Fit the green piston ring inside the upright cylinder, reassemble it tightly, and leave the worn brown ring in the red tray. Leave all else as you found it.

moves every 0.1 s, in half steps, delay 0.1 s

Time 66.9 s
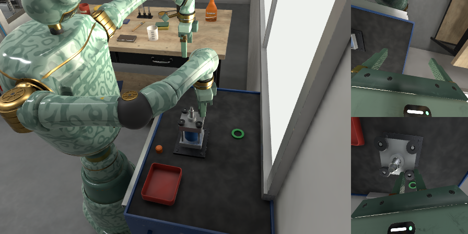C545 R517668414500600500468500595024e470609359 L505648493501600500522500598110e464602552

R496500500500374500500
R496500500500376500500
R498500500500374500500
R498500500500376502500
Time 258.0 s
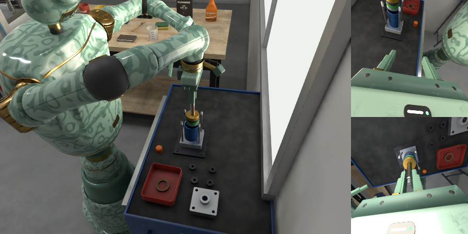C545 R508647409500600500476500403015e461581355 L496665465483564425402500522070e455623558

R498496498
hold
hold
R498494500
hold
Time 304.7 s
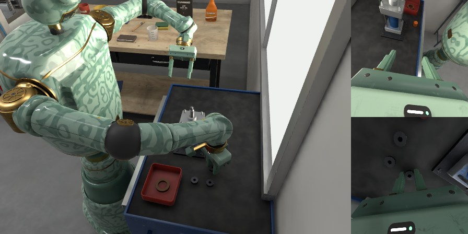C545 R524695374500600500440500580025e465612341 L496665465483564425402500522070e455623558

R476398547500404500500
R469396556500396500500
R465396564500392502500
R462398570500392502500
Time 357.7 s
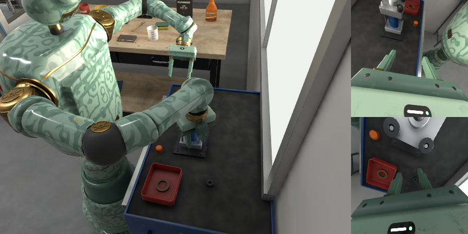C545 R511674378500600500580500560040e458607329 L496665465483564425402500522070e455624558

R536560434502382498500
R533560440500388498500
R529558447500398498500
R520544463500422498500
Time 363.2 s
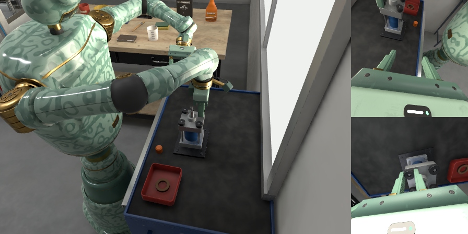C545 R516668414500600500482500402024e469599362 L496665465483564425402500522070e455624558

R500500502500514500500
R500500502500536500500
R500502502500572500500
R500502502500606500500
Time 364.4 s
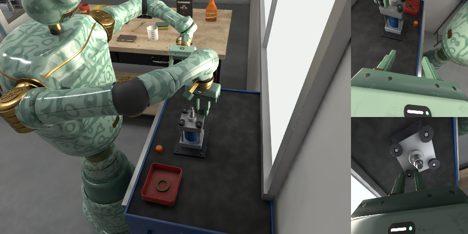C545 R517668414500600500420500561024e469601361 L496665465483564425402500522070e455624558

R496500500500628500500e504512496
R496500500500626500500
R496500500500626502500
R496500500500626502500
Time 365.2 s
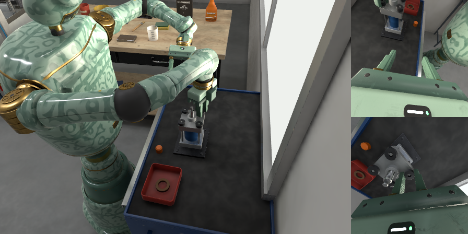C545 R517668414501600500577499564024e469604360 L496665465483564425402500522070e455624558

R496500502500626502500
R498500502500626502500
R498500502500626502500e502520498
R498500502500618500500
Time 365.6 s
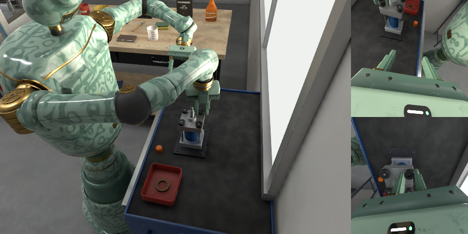C545 R517668414501600500598499480024e470607359 L496665465483564425403500522070e455624558

R498500502500578500500
hold
hold
hold
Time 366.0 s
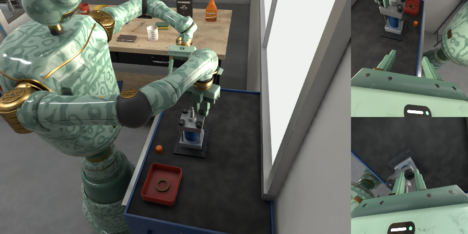C545 R516668414501600500585499448024e470608359 L496665465483564425402500522070e455624558

R500500502500486502510
R500500502500464502506
R500500502500428500500
R498500500502396500500
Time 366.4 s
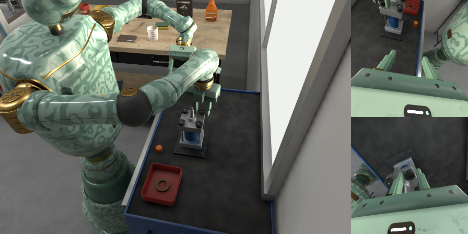C545 R517668414500600500596500472030e470607360 L496665466483564425402500522070e455624558

R498498498502378500500
R498498498500374500500
R500498500500376500500
R500498502500376500500
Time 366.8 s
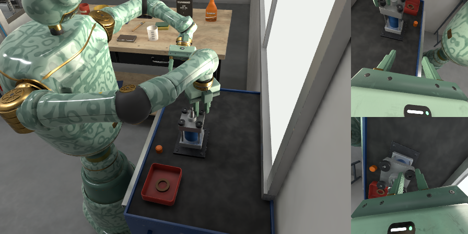C545 R516668414500600500582500557030e469605360 L496665465483564425402500522070e455624558

R498498500502376500500
R498500500502374500500
R500500498500376500500
R500498500500376500500
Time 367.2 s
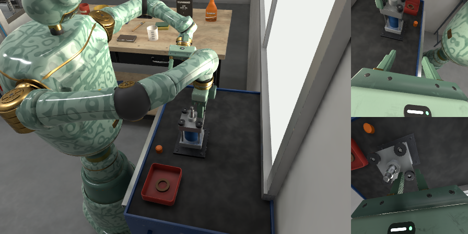C545 R517668414500600500507500600030e469603361 L496665465483564425402500522070e455624558

R498498502502374500500
R498498500502376500500
R498500498500374500500
R500500500500374500500
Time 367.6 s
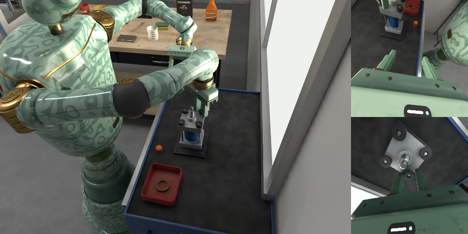C545 R516668414500600500426500568030e469601361 L496665465483564425402500522070e455624558

R500498502502374500500
R500498500502376500500
R498500498500376500500
R498500500500376500500
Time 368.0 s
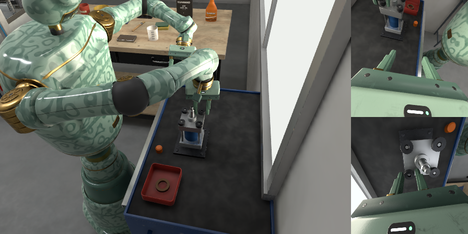C545 R517668414500600500401500485030e469600362 L496665465483564425402500522070e455624558

R498498502502374500500
R500498500502374500500
R500498498500374500500
R500498500500386500484
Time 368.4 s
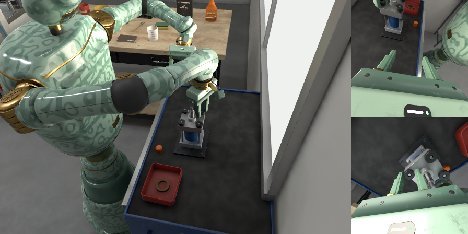C545 R517668414500600500451500413030e469599362 L496665465483564425402500522070e455624558

R498500500500440500500
R500500500500506500500
R500500500500566500500
R500500500500606500500
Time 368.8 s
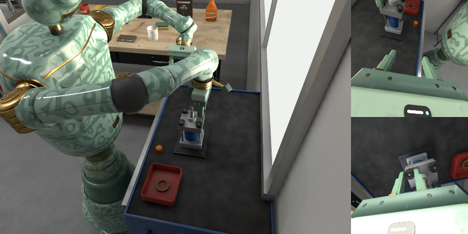C545 R516668414500600500457500410024e469599362 L496665465483564425402500522070e455624558

R498500500500624500500
R498500500500624500500
R498500500498624500500
R498500500498626500500
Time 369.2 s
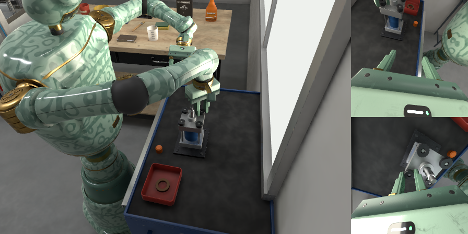C545 R517668414500600500403500476024e469599362 L496665465483564425402500522070e455624558

R498500500500626500500
R498500500500624500500e502512494
R498500500500626500500
R498500500500624500500
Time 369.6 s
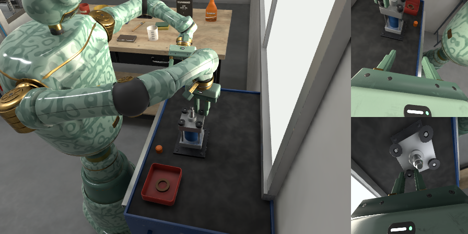C545 R517668414500600500421500561024e469601361 L496665465483564425402500522070e455623558

R496500500500624500500
R496500500500626500500
R496500500500626500500
R496500500500624502500
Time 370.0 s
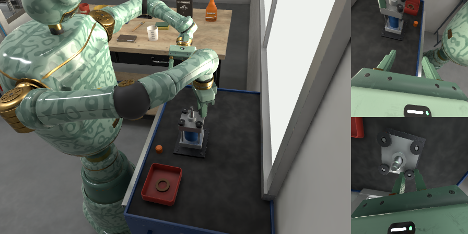C545 R517668414501600500499500600024e469603360 L496665465483564425402500522070e455624558

R496500500500624502500
R496500500498626502500
R496500502498626500500
R496500502500626500500
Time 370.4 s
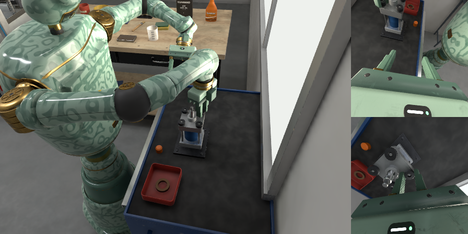C545 R517668414501600500577500563024e469604360 L496665465483564425402500522070e455624558

R498500502500626500500
R498500502500626502500
R498500502500626500500
R498500502500616500500
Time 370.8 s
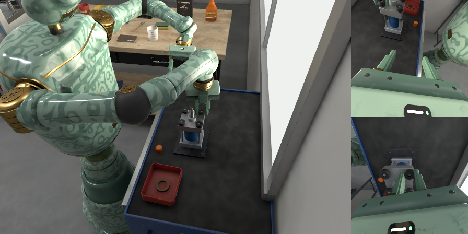C545 R517668414500600500598499478024e470606360 L496665465483564425402500522070e455624558

R498500502500574500500
R498498502500530500500
hold
hold
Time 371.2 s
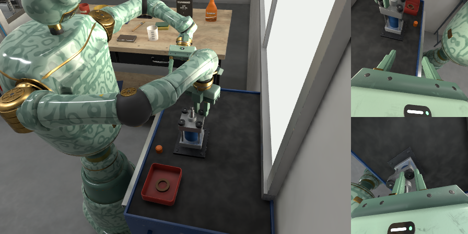C545 R517668414500600500585500447024e470607359 L496665465483564425402500522070e455624558

R500498502500482500510
R500498502500462500505
R500500502500426500500
R498500500500394500500
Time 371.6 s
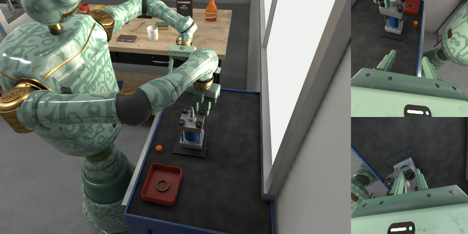C545 R517668414500600500596499472029e470606360 L496665466483564425402500522070e455624558

R498498498500380502500
R498498498500376500500
R500498500502374500500
R500500500502374500500
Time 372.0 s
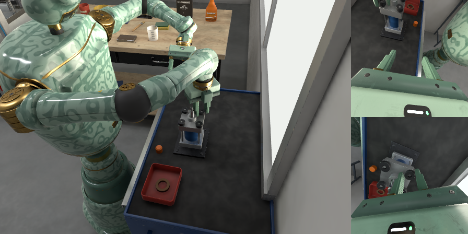C545 R516668414500600500582500557029e469604360 L496665465483564425402500522070e455624558

R500500500500376500500
R498500500500374500500
R498498500500374500500
R498498500500374500500
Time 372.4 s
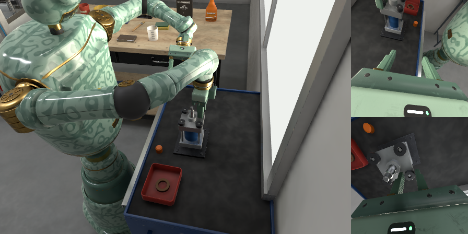C545 R516668414500600500507500600029e469602361 L496665465483564425402500522070e455624558

R500498500500376500500
R500500500502374500500
R500500500502376500500
R498500500500376500500
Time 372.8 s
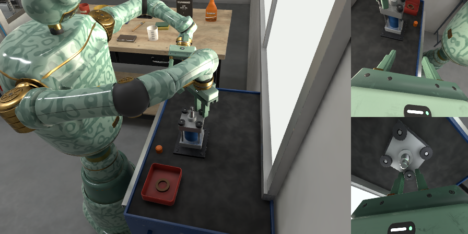C545 R517668414500600500426500568029e469601361 L496665465483564425402500522070e455624558

R498498500500374500500
R498498500500374500500
R500498500502374500500
R500500502502376500500
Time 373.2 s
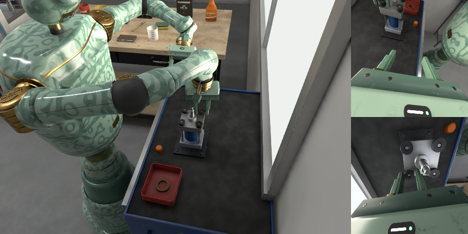C545 R516668414500600500401500484029e469599362 L496665465483564425402500522070e455624558

R500500500500376500500
R498500500500376500500
R498498500500376500500
R498498500500386500485
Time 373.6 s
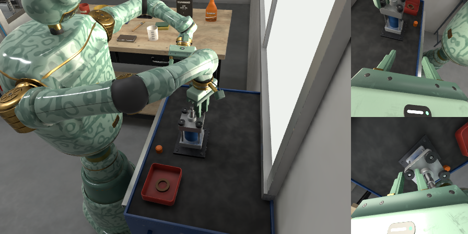C545 R516668414500600500451500413029e469599362 L496665465483564425402500522070e455624558

R500498500500440500500
R500500500500506500500
R500500500500566500500
R500500500500604500500
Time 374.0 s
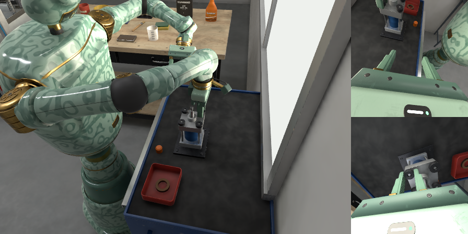C545 R516668414500600500457500410024e468599362 L496665465483564425402500522070e455624558

R500500500500622500500
R500500500500626500500e502508498
R500500498498626500500
R498500498498624500500
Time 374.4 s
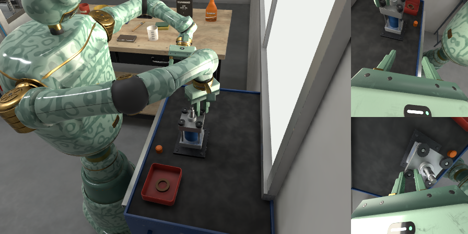C545 R517668415500600500403500476024e469600362 L496665465483564425402500522070e455624558

R498500498498624500500
R498500498500626500500
R496500498500626500500
R496500498498624500500e502510494
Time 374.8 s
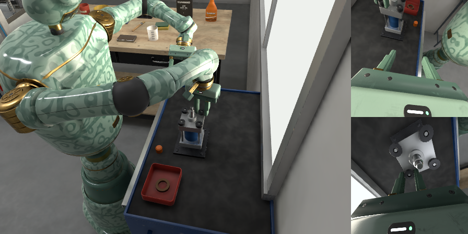C545 R517668415500600500421500561024e469601361 L496665466483564425402500522070e455624558

R496500498498626500500
R496500498500626500500
R496500500500626500500
R494500500500626502500
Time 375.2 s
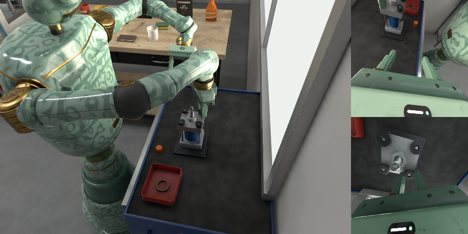C545 R517668414501600500499500600024e469603360 L496665465483564425402500522070e455624558

R494500500500624502500
R494500500500624502500
R496500502500624502500
R496498502500626502500
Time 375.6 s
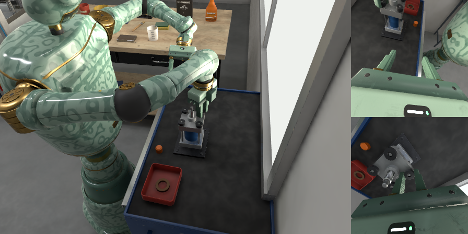C545 R517668414501600500577499563024e469604360 L496665465483564425403500522070e455624558

R496498502500626502500
R496498502500626502500
R498498502500624502500
R498498502500616502500
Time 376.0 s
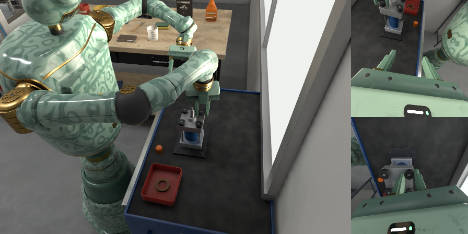C545 R517669414501600500598499479024e470606359 L496665465483564425402500522070e455624558

R498498502500576500500
hold
hold
R500498502500500500500
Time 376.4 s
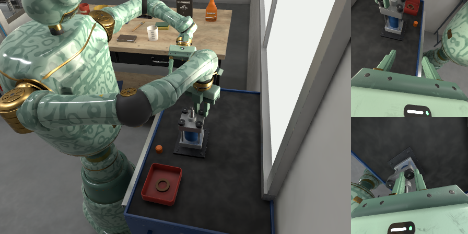C545 R516669414500600500585500447024e470607359 L496665465483564425402500522070e455624558

hold
R500498502500496500510
R500498502500484500506
R500500502500466500500
R498500500500432500500
R498498500500402500500
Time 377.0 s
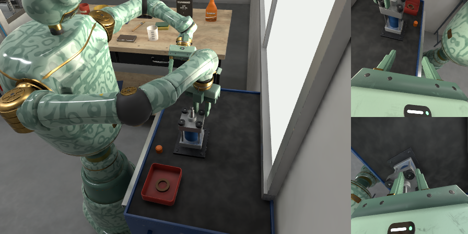C545 R517669414500600500593500463030e470606360 L496665466483564425402500522070e455624558

R498498500500388500500
R498500500500384502500
R500500500500384500500
R500500498502384500500
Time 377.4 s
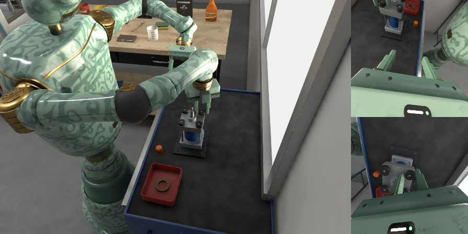C545 R516669414500600500591500541030e469604360 L496665466483564425402500522070e455624558

R498498498502384500500
R498498500500384500500
R500500500500384500500
R500500500500384500500
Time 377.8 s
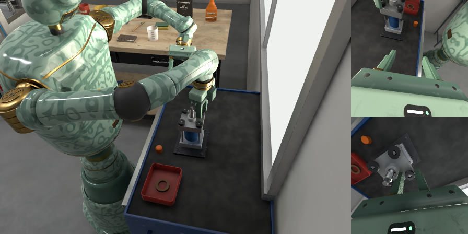C545 R516669414500600500531500595030e469603361 L496665465483564425402500522070e455624558

R500498500500384500500
R498498500500384500500
R498500500502384500500
R498500500502384500500
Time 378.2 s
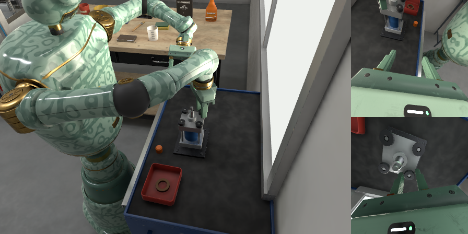C545 R516668414500600500450500587030e469601361 L496665465483564425402500522070e455624558

R498498500500384500500
R500498500500384500500
R500500500500384500500
R500500500502384500500
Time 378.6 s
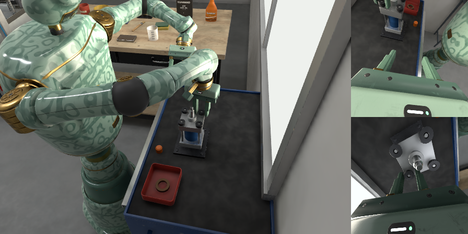C545 R517669414500600500402500521030e469600362 L496665465483564425402500522070e455624558

R498498500502384500500
R498498500500384500500
R498500500500384500500
R498500500500394500484
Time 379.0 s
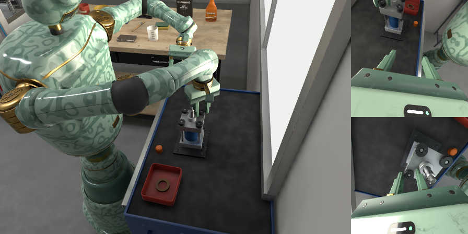C545 R516668414500600500419500442030e469599362 L496665465483564425402500522070e455624558

R500498500500446500500
R500498498500508500500
R500498500500564500500
R500498498500598500500
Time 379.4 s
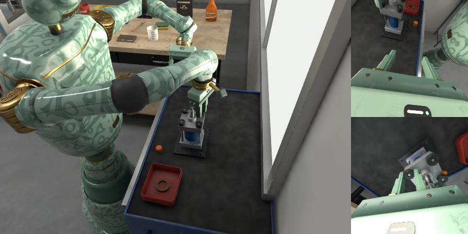C545 R516669415500600500435500424024e469599362 L496665465483564425402500522070e455624558

R500498498500614500500
R500498498498616500500
R498498498498616500500e502512496
R498498498498616500500
